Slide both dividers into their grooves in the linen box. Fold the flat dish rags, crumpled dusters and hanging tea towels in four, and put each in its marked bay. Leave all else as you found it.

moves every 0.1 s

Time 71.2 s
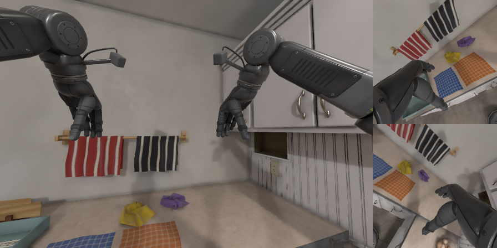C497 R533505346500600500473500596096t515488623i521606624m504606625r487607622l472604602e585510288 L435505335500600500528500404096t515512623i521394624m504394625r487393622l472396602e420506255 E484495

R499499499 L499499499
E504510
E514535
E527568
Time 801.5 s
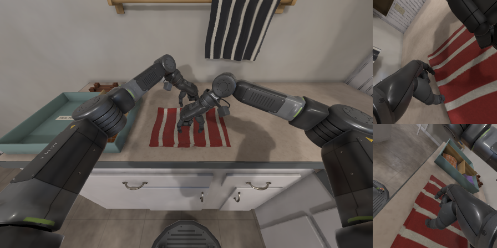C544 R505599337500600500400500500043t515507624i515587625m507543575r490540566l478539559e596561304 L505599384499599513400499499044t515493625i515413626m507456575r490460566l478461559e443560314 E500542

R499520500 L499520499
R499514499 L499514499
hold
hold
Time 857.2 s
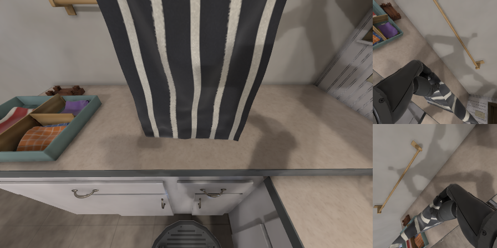C544 R535477320415532542553552567000t515539623i516553625m507545563r489543556l478542551e612505263 L468476320584533543554448434000t515459623i517447624m507455563r490457556l478458551e396510278 E500542

hold
hold
hold
hold
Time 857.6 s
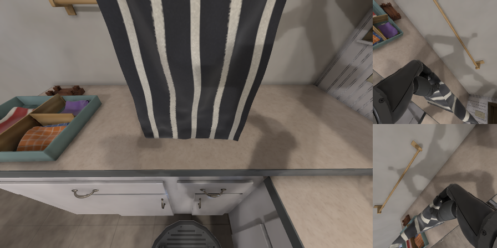C544 R535477320415532542553552567000t515539623i516553625m507545563r489543556l478542551e612505263 L468476320584533543554448434000t515459623i517447624m507455563r490457556l478458551e396510278 E500542

hold
hold
hold
hold
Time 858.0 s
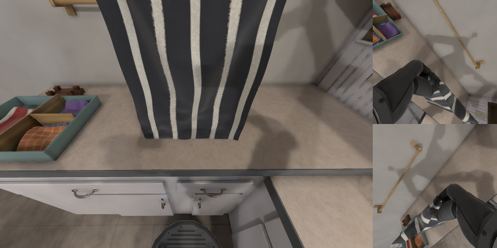C544 R535477320415532542553552567000t515539623i516553625m507545563r489543556l478542551e612505263 L468476320584533543554448434000t515459623i517447624m507455563r490457556l478458551e396510278 E500542

hold
hold
hold
hold
R500503497 L499504497
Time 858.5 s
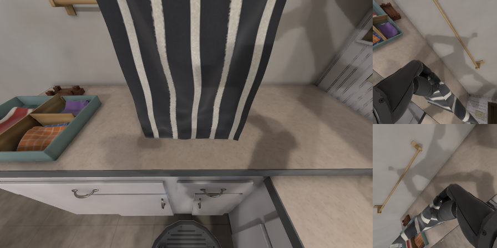C544 R535477320415532542553552567000t515539623i516553625m507545563r489543556l478542551e612505263 L468476320584533543554448434000t515459623i517447624m507455563r490457556l478458551e396510278 E500542

R500508494 L499509494
R501513492499500499500 L498514491500500501500
R501517492 L498517491
R501520494 L498520493
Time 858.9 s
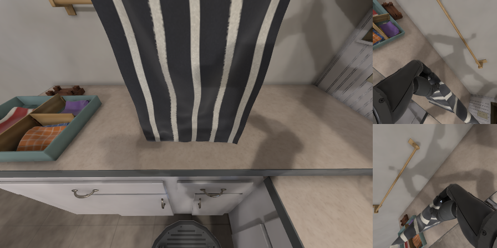C544 R536482317415533542553552567000t515539623i516553625m507545563r489543556l478542551e615508262 L467482317584533543554448434000t515459623i517447624m507455563r490457556l478458551e393513277 E500542

R501522496 L499522495500499500500
R501522500 L499523499
R500521504 L499522503
R500521510500501499500 L499521510
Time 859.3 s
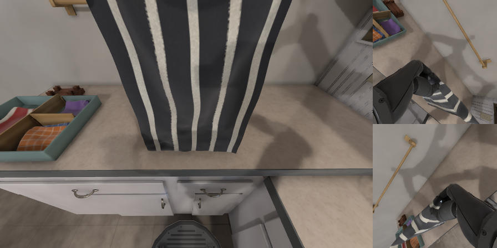C544 R536491318415533542553552567000t515539623i516553625m507545563r489543556l478542551e619512262 L467491317584533544555448434000t515459623i517447624m507455563r490457556l478458551e388518277 E500542

R500520515 L500520515
R500518518e504507503 L500518519
R500516520e503506503 L500516520
R500514521 L500514521
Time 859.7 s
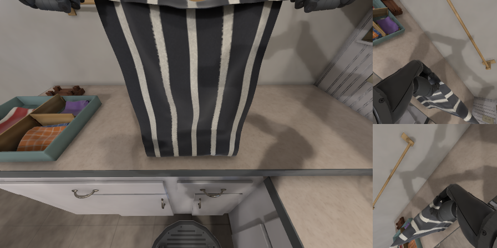C544 R536498325416534542554552566000t515539623i516553625m507545563r489543556l478542551e620515263 L467498324584533544555448434000t515459623i517447624m507455563r490457556l478458551e386523278 E500542

R500513522 L499513522
R500512522 L499512522
R500512522 L499512522
R500513521499500500500 L500513521
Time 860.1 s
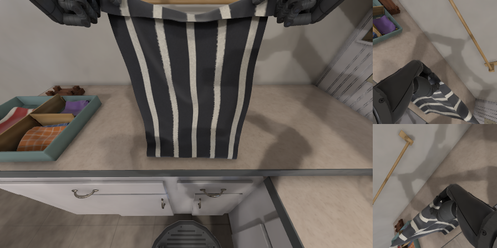C544 R536503332416534542554552566000t515539623i516553625m507545563r489543556l478542551e620518266 L467503332584533543555448434000t515459623i517447624m507455563r490457556l478458551e386527281 E500542

R500513521 L500513521499500500500
R499513521 L500513521
R499513520499500500500 L500513521e500506503
R500514519 L500514520499500500500
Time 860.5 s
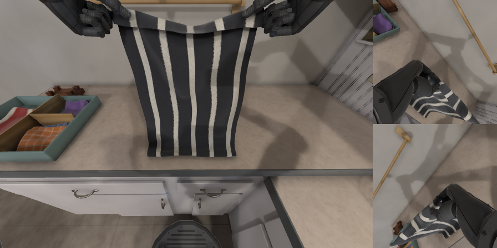C544 R536509341416535541554553566000t515539623i516553625m507545563r489543556l478542551e619520269 L467509341584534543555448435000t515459623i517447624m507455563r490457556l478458551e386531283 E500542

R500515519 L499514519
R500514519499500501500e499503505 L499515518499500500500
R500515519e498503506 L500515518
R500515517499500500500 L500516518499499500500
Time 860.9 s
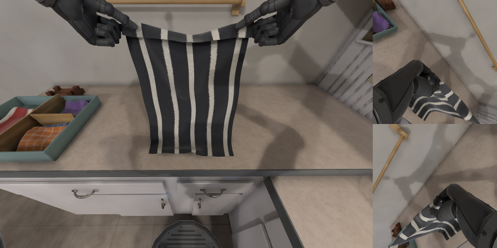C544 R536515349416535541554554565000t515539623i516553625m507545563r489543556l478542551e619522272 L467515348584535542555447435000t516459623i517447624m507455563r490457556l478458551e386534284 E500542

R500517517 L500516518
R500517517499501500500 L500516517499500500500
R500517517499501500500 L500516517498500500500
R500516517498500500500 L500517517
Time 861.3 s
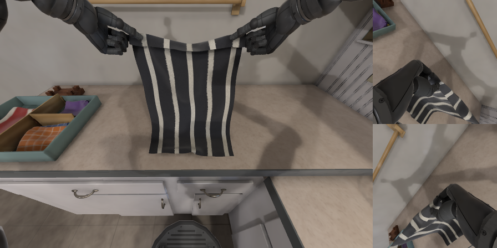C544 R536522356416536541554555564000t515539623i516553625m507545563r489543556l478542551e618524275 L467522356584536542555445437000t516459623i517447624m507455563r490457556l478458551e387537286 E500542

R500517516 L499517516499500500500
R500517516499500500500 L499517516499500500500
R500517516499500500500 L499517516
R500517515499500500500 L500517515499500500500
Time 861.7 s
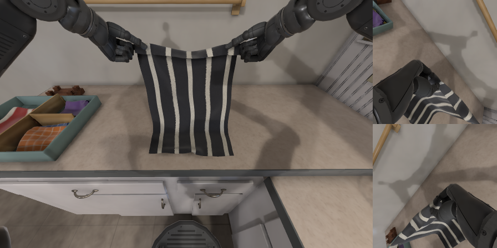C544 R536529362416536540554556563000t515539623i516553625m507545563r489543556l478542551e617527279 L467529362584536541555444438000t516459623i517447624m507455563r490457556l478458551e388541288 E500542

R500518515499500500500 L500518515499500500500
R500518515499501500500 L500518515498500500500
R500518515498500500500e496503507 L500518515
R500518515498500500500 L500517515499500500500
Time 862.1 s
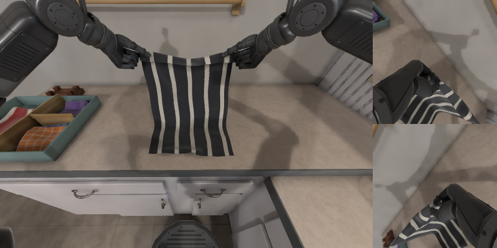C544 R536537369416537539554557562000t515539623i516553625m507545563r489543556l478542551e616529282 L467536369584537540555443439000t516459623i517447624m507455563r490457556l478458551e389544290 E500542

R500518515 L500517515499499500500
R500518514499501500500 L500518515498499500500
R500518515498501500500 L500519515498500500500
R500518515498500500500 L499518515498500500500e503506504
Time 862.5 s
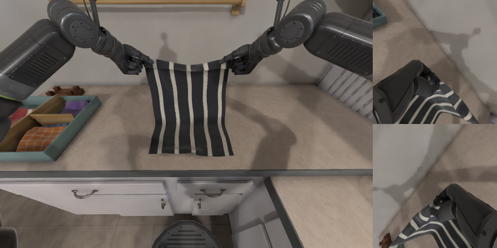C544 R536544375416538538554559560000t515539623i516553625m507545563r489543556l478542551e614531285 L467544375584538539555442440000t516459623i517447624m507455563r490457556l478458551e390547292 E500542

R500519515498500500500 L499518515e504504504
R500518514 L500518514498500500500
R500516514499500500500 L500518514
R500519514498500500500 L500518513498500500500
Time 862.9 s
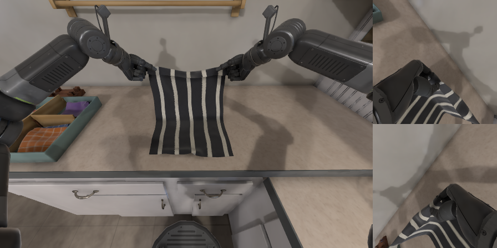C544 R536552381416539537554560559000t515539623i516553625m507545563r489543556l478542551e612535289 L467552380584539538555440442000t516459623i517447624m507455563r490457556l478458551e392550294 E500542

R500516513498500500500 L499515513
R500513510498500500500 L500512510499500500500
R500508506 L500509507499500500500
R500504503 L500504503
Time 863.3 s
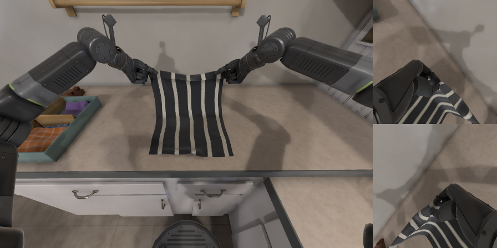C544 R536558385416540536554562557000t515539623i516553625m507545563r489543556l478542551e610537291 L467557385584540537555439443000t516459623i517447624m507455563r490457556l478458551e394553296 E500542

hold
hold
hold
hold
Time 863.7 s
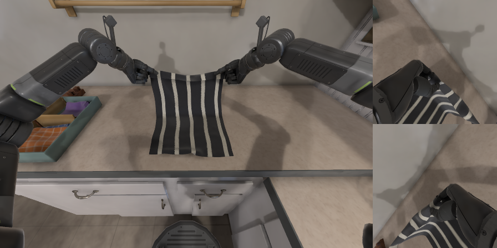C544 R535558385416540536554562558000t515539623i516553625m507545563r489543556l478542551e610537292 L466558385584540538555439443000t516459623i517447624m507455563r490457556l478458551e394553296 E500542

hold
R500498497 L500498498
L500498497
hold
hold
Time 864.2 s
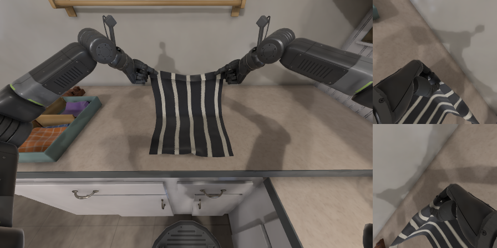C544 R535558385416540536554562557000t515539623i516553625m507545563r489543556l478542551e610537291 L467557385584540538555439443000t516459623i517447624m507455563r490457556l478458551e394553296 E500542

hold
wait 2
R501500495499500500500 L500500495498500500500
R502502491497500500500 L500502491497500500500
R503504486496500500500 L500504486496500500500
